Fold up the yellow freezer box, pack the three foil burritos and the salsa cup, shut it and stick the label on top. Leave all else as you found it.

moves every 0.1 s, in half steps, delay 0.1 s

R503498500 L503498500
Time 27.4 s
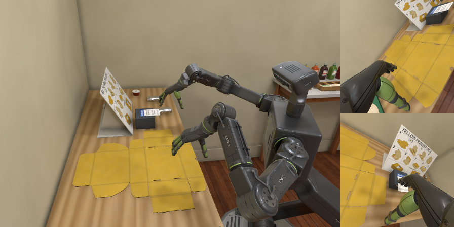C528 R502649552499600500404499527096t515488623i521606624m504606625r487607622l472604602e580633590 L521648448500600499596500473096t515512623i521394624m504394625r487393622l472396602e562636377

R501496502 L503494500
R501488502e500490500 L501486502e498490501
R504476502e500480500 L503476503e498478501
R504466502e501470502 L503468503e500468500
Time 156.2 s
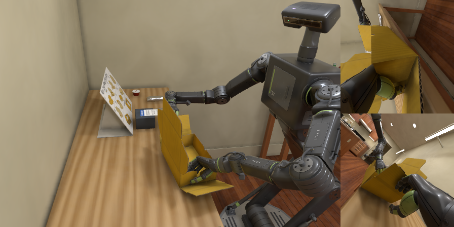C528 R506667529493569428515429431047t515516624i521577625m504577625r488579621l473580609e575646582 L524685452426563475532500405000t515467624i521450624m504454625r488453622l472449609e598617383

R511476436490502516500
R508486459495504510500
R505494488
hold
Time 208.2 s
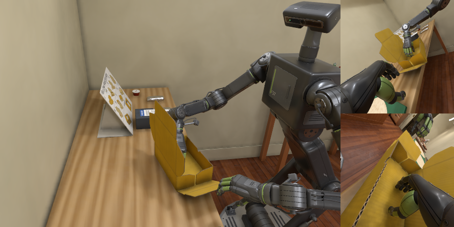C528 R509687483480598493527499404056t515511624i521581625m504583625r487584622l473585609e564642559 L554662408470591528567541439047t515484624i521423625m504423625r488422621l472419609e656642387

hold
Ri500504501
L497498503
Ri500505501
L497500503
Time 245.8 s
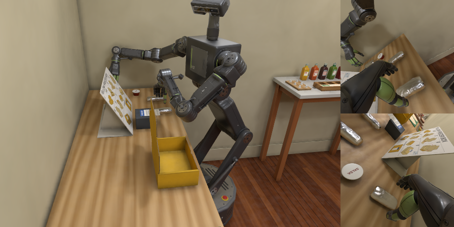C528 R402668680483598509512511401080t515499624i521594625m504594625r488595621l472595607e477621695 L489667613500600499528499404085t515503625i521403626m504403625r487403622l472402606e522643524

R506496498
hold
hold
R502502499t500503500i500499500m500499500r500498500l500499500 L503506500m500501500
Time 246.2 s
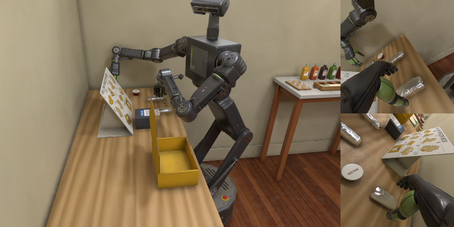C528 R402667680483598509512511401080t515499624i521594625m504594625r488595621l472595607e478621695 L489667613500600499528499404085t515503625i521403626m504403625r487403622l472402606e522643524

R500534497t500507500i500495500m500495500r500494500l500496502 L500538500t500490500i500511500m500510500r500510500l500509503e498494488
R500566494l500498501 L500570500t500497500i500501500m500501500r500505500l500504502e507502486
R502572496t500505500i500495500m500495500r500495500l500495502 L499576498t500499499i500501499m500503500l500501501e517516496
R503564497t500503500i500499500m500499500 L502568499t500498499i500502499m500505500r500504500l500503501
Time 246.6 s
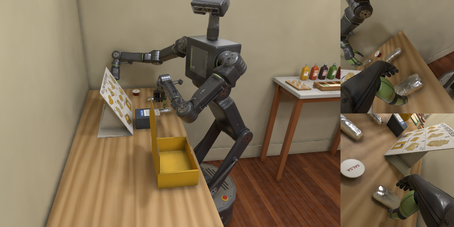C528 R402679679483598509512511401069t515506624i521589625m504589625r488589621l472592608e477625692 L489680613500600499527499404077t515499625i521406626m504407625r487408622l472406608e523644522

R504550499t500507500i500497500m500498500 L503554500i500504500m500505500r500504500
R504538499t500503500i500499500m500499500 L504542499t500495500i500506500m500504500
R503520500t500499500i500498500m500498500 L502522499t500495500
R503508500 Lt500498500
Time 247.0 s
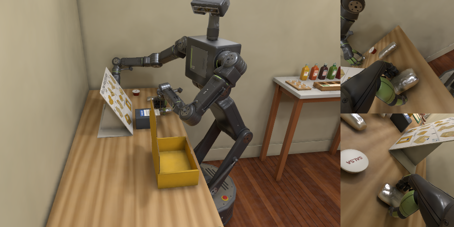C528 R402687679483598508512510401063t515509624i521587625m504588625r488587621l472589609e476627689 L489689613500600500527500404066t515494624i521413625m504413625r487412622l473414610e527647522

Ll500498500
Lm500501500
R501506502504500499500t500506500i501494500m500495500r500495500l500497500 Lt500494500i500505500m500505500r500505500l499500499
R503502500 L502498499l499502499
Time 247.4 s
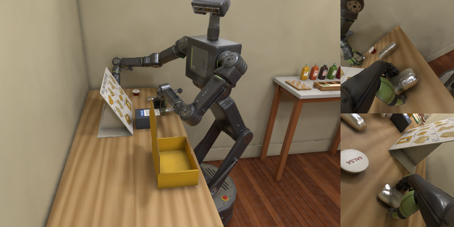C528 R402687679483598507512509401064t515507624i521586625m504587625r488587621l472589609e476627689 L489689613500600500527500404066t515494624i521414625m504413625r487412622l473413610e527647523

R503498500m500495500r500495500l500497500 L502496499t500494500i500505500m500505500l499503500
R503496503t500499500i500494500m500495500r500495500l500496500 Lt500495500i500505500m500505500r500505500l500504500
Rt500499500i500494500m500495500r500495500 Lt500495500i500505500m500505500r500505500l500505500
Ri500495500m500495500r500495500l500497500 Li500505500m500505500r500505500
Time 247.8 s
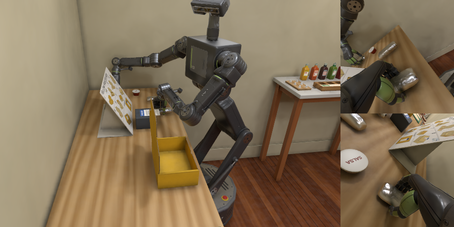C528 R402687679484598509512511401054t515512624i521581625m504580625r488580621l473583610e475627689 L489689613500600499528499404052t515487624i521421625m504420625r487419622l473417609e526647522

Ri500495500m500495500r500495500l500497500 Lt500501500i500505500m500505500r500505500l500504500
Ri500495500m500498500r500495500l500497500 Li500505500m500505500r500505500l500505500
Ri500496500m500500499r500495500l500497500 Li500499500m500505500r500506500l500505500
Ri500496500r500495500l500497500 Li500498500m500505500r500506500l500505500
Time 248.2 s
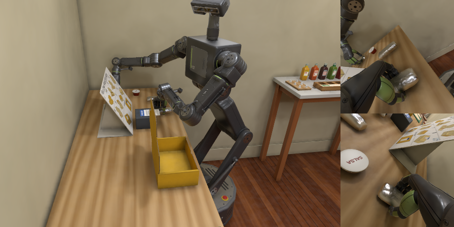C528 R402687679484598509512511401049t515511624i521575625m504576626r488574621l473579610e476627689 L489689613500600500528500404047t515488624i521426625m504426625r488425622l473424609e527647522

Ri500496500m500501500r500495500l500497500 Lm500505500r500501500l500505500
R504496499i500496500r500501500l500497500 Lt500497500i500501500m500499500r500501499
Rt500504500i500501500r499500500l500495500 Lt500491500i500504500m500499500r500502499
Rt500509500i500499500m500499500r500499500 Lr500501500
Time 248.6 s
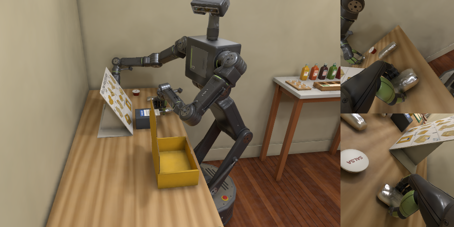C528 R402687679483598509512511401049t515510624i521572625m504577625r488572622l473575610e476627689 L489689613500600500528499404046t515488624i521425625m504427626r487428622l473429609e527647522

Rr500499500 Li500503500m500503500r500501500l500501500
Ri500496500m500498500l500498500 Li500503499m500504499l500502500
Ri500495500m500498500r500498499 Lr500502499
Ri500495499 Lm500503499
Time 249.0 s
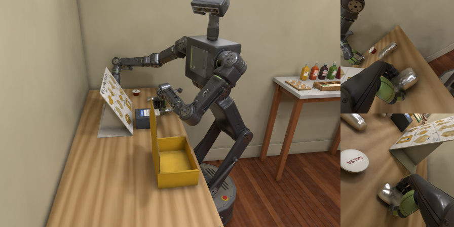C528 R402687679483598509512511401046t515514624i521573626m504575625r487572622l473572610e476627689 L489689613500600500528499404043t516486625i521427625m504428626r487427622l473430609e526647522

Lt499494499i500502500
R503494500r500499500 L502496499
R504480499 L502484499
R504464499 L503468500
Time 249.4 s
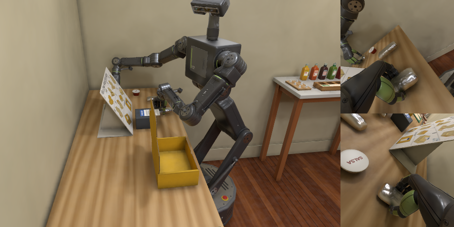C528 R402686679483598509512511401045t515513625i521572625m504575625r487571621l473571610e476627690 L489688613500600499528499404043t516486624i521427625m504428625r487428621l473431609e526647522

R504446499 L503452500
R510434497498498501500 L503440497
R526432494498494501500 L502432487500498500500
R548438488500490500500t501507499i499494499m500498499l500498500 L504430473
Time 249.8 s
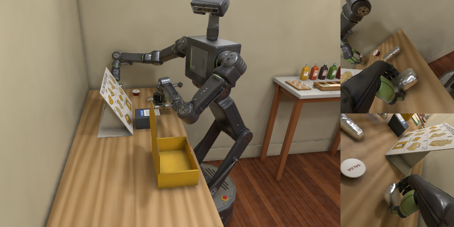C528 R404674679483598509514511402044t515514625i521572625m504574625r487571621l473571610e479623695 L489676612500600500528500404043t515486624i521427625m504428625r487428621l473431609e523643521

R571450482500484500500 L504436455500496500500
R590462476500478500500 L502444435500492500500
R601472474499476498500 L504454421500490500500
R604474474499476498500 L503460411500490500500
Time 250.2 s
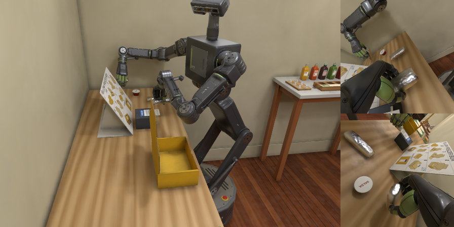C528 R422665675481598506529511405043t515515624i521572625m504573624r487571621l473569610e493621706 L489663599500600500533500406043t515486624i521427625m504428625r487428621l473431609e524638510

R604474474499476498500 L503468408500490500500
R597476478499478498500 L502476407500490500500
R561486488499486498500 L502486404499490498500
R520496496 L502492404499490498500
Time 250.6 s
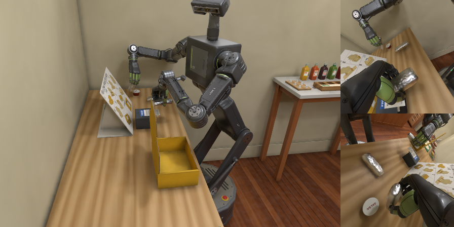C528 R441661670481598503543511410043t515515624i521572625m504573624r487571621l473569610e505626708 L490658578500600500540500409043t515486624i521427625m504428625r487428621l473431609e534634494

L499496403500490500500
L502500409500490500500
L502500443
L503498482
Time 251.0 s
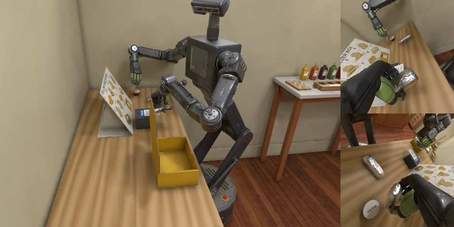C528 R441661670481598503543511410043t515515624i521572625m504573624r487571621l473569610e505626708 L490658561500600500546500411044t515486624i521427625m504428625r487428621l473431609e545631484

hold
hold
R503496500
hold
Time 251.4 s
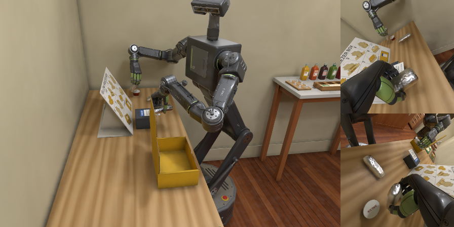C528 R441661670481598503543511410043t515515624i521572625m504573624r487571621l473569610e505626708 L490658561500600500546500411044t515486624i521427625m504428625r487428621l473431609e546631483

L504496499
L504496499
hold
hold
B499502499
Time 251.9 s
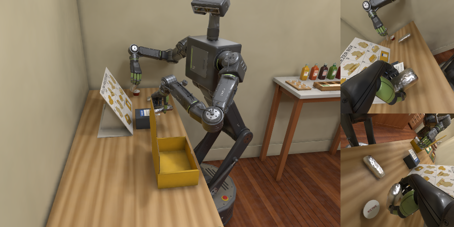C528 R441661670481598503543511410043t515515624i521572625m504573624r487571621l473569610e505626708 L490658560500600500546500411044t515486624i521427625m504428625r487428621l473431609e546631483

B498508497
R503496497501500502500 B496516494
B494524491
R508492494 B492532488
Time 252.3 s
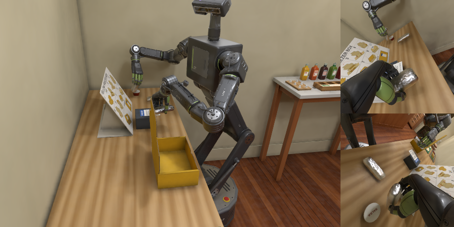C528 R446661668481598503541511410043t515515624i521572625m504573624r487571621l473569610e511626704 L493658557500600500545500411044t515486624i521427625m504428625r487428621l473431609e549631478

L506498495 B490539485
B488545482
B487551479
Rt499506500m500500501 B486556478
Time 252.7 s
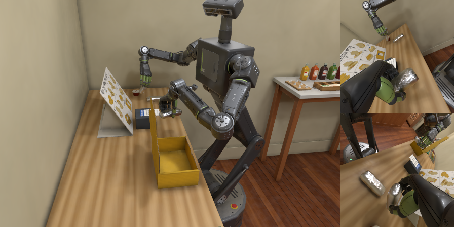C528 R464661659481598504536511407043t515515624i521572625m504573624r487571621l473569610e531626692 L505658545500600500540500408044t515486624i521427625m504428625r487428621l473431609e556631464

B485560476
B484564475
B484565474
B484567474
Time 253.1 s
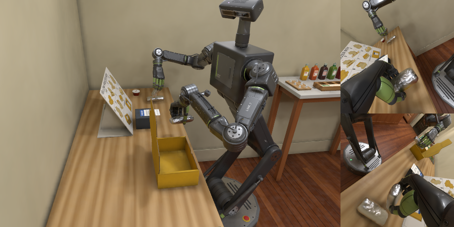C528 R487661644482598506529511405043t514515625i521572625m504573625r487571621l473569610e557626672 L520658528500600500533500405044t515486624i521427625m504428625r487428621l473431609e564631443

B484567474
B484565474
B484563475
Rt502506499 B485561476
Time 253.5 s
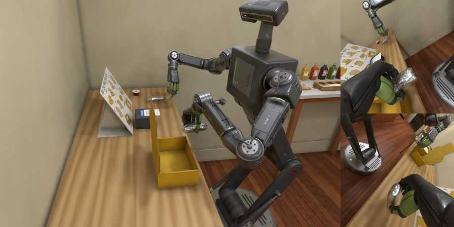C528 R511661626482598507521511403043t514515625i521572625m504573625r487571621l473569610e582626649 L534658508500600500525500403044t515486624i521427625m504428625r487428621l473431609e571631421

B486558477
B487552479
B488547482
B489541484
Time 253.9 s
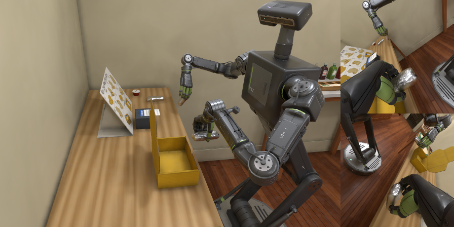C528 R527661613483598509516511402043t515515624i521572625m504573625r487571621l473569610e597626633 L544658493500600500519500402044t515486624i521427625m504428625r487428621l473431609e575631406

B491534486
B493526489
B495519493
B497511496
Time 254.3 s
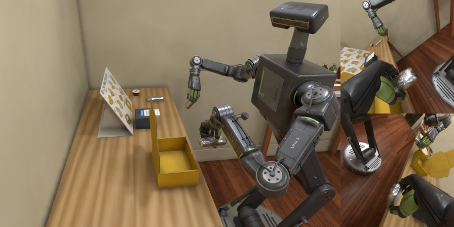C528 R538661602483598509512511401043t515515624i521572625m504573625r487571621l473569610e611626618 L550658482500600500515500401044t515486624i521427625m504428625r487428621l473431609e577631392

hold
hold
R478492471 L486498478 B500500500
R458482438t499506500 L473498450
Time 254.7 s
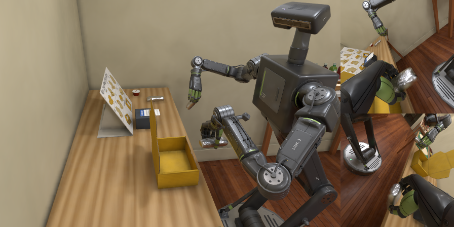C528 R537661600483598509511511401043t515515624i521572625m504573625r487571621l473569610e610625617 L549658481500600500515500401043t515486624i521427625m504428625r487428621l473431609e578630390

R451476424 L468498435
R450476422 L470498434
R451480426 L470498439
R450480429 L468498443
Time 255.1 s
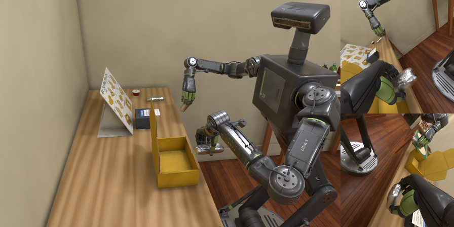C528 R527657585484598510512512401043t514515625i521572625m504573625r487571621l473569610e601621619 L542658468500600500515500401043t515486624i521427625m504428625r487428621l473431609e583627384

R450480429 L468496443
R451480426 L469496442498500501500
R454480424 L470498439
R460480421 L470498437
